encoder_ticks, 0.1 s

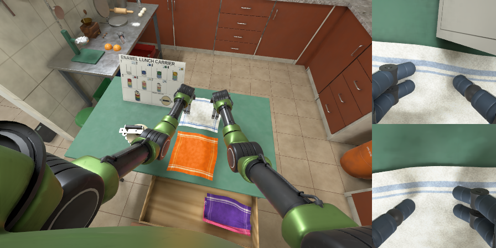R joints -17 38 47 -15 -46 -157, 724 -49 848, 0 0 -100, -100 -1 0, 43, tips 0 -30 145, 12 29 146, -12 29 146. L joints -9 34 53 -8 -48 -167, 726 131 848, 0 0 -100, 100 0 0, 43, tips 0 30 146, 12 -29 146, -12 -29 147. Torso joints 679. Base. Camera 104 15 1670, 52 11 -85, 21 -98 0
1857,2475,2578,1882,1521,260,43,0,-30,145,12,29,146,-12,29,146,1945,2430,2656,1953,1507,145,43,0,30,146,12,-29,146,-12,-29,147,679,0,0,2048

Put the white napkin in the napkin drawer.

1857,2480,2554,1877,1541,268,43,0,-30,145,12,29,146,-12,29,146,1945,2434,2635,1951,1525,148,43,0,31,146,12,-29,146,-12,-29,147,679,0,0,2048
